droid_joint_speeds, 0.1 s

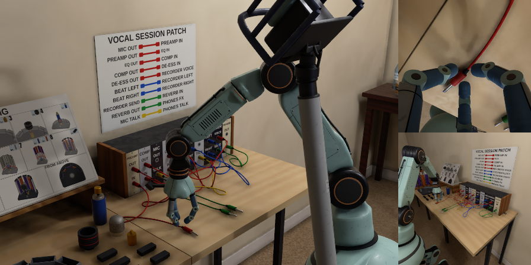R joints -41 18 106 -11 49 126, 340 300 39, 0 -1 -100, 20 -98 1, 22, tips 0 -19 147, 16 9 146, -16 9 147. Torso joints 131. Base. Camera -597 1187 782, 65 -68 -33, -72 -69 0

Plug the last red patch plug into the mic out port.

[0.00, 0.00, 0.00, 0.00, 0.00, 0.00, 0.85, 0.000, 0.000, 0.000, 0.000, 0.000, 0.000, 0.000, 0.000, 0.000, 0.000, 0.000, 0.000, 0.00]
